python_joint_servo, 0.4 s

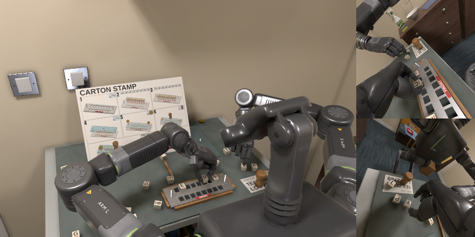R joints 111 44 -102 83 136 -103 -109, 445 -226 63, -4 2 -100, -87 49 5, 18, tips 15 24 124, 15 70 126, 6 43 74, -10 40 66, -21 39 59. L joints 97 27 -82 106 98 -59 -13, 421 -50 50, 0 -5 -100, 0 100 -5, 6, tips 16 -32 124, 16 -61 125, 7 -45 62, -11 -42 56, -22 -42 50. Torso joints 189. Base. Camera -206 332 723, 78 -34 -52, -38 -92 4
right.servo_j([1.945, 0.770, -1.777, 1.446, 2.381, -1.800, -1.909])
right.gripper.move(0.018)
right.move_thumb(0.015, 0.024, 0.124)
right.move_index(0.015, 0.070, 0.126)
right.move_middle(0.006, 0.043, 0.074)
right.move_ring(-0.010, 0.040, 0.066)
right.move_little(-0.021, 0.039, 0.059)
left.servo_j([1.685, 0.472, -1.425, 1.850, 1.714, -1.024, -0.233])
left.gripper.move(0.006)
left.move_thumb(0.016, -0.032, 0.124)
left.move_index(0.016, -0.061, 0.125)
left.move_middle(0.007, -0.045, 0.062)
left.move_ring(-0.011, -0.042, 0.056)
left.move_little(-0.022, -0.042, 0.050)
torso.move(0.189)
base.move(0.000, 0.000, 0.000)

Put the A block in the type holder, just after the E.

right.servo_j([1.938, 0.775, -1.778, 1.453, 2.374, -1.793, -1.912])
right.move_middle(0.006, 0.044, 0.074)
right.move_ring(-0.010, 0.039, 0.066)
right.move_little(-0.021, 0.040, 0.059)
left.servo_j([1.690, 0.470, -1.431, 1.858, 1.695, -1.021, -0.211])
left.gripper.move(0.000)
left.move_thumb(0.017, -0.044, 0.121)
left.move_index(0.017, -0.049, 0.122)
left.move_ring(-0.011, -0.043, 0.056)
